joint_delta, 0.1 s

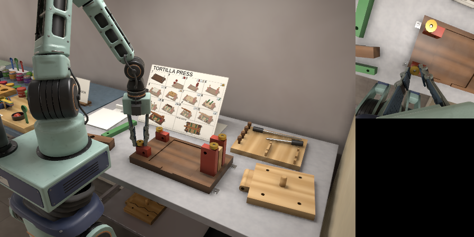R joints -41 28 -52 143 51 29 92, 322 -32 938, 0 0 -100, 56 -83 0, 28. Torso joints 431. Base. Camera -391 -637 1500, 76 47 -45, 52 -85 0

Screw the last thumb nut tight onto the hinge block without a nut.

R455534444500554533700491 B500500500
